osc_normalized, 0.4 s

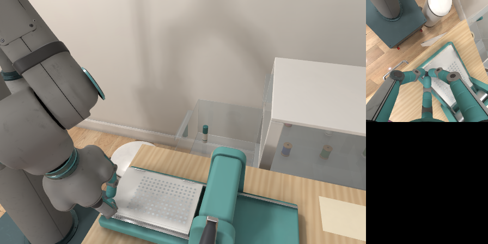R 426 -102 377, 4 32 -95, 91 38 16, 8, tips 0 -16 178, 11 7 179, -10 6 178. Camera 687 -372 856, -23 74 -63, 96 29 -1

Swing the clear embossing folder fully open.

[-0.002, 0.061, 0.159, -0.376, 0.000, 0.000, 1.00, 0.000, 0.017, -0.011, -0.016, -0.013, -0.012, 0.017, -0.013, -0.012]
